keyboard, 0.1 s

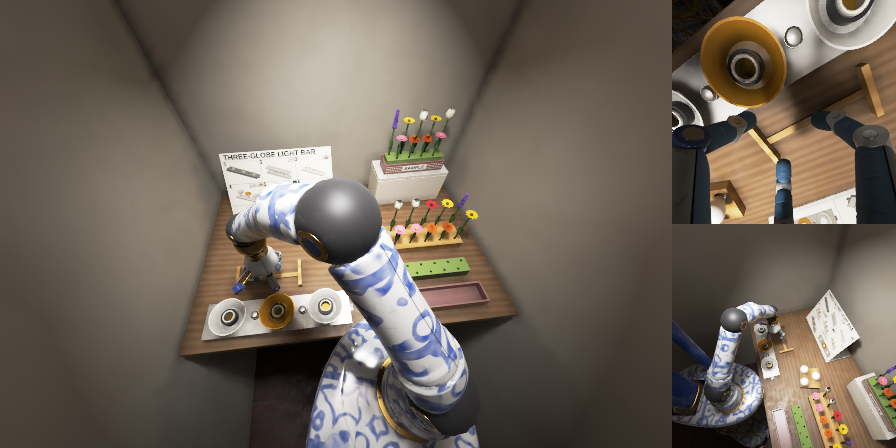R -204 658 304, 0 100 0, -58 0 81, 65, tips 0 -40 147, 35 20 147, -35 20 147. Base. Camera 777, 0 79 61, 100 0 0

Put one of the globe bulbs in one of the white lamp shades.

> d22 r2 w16 q1
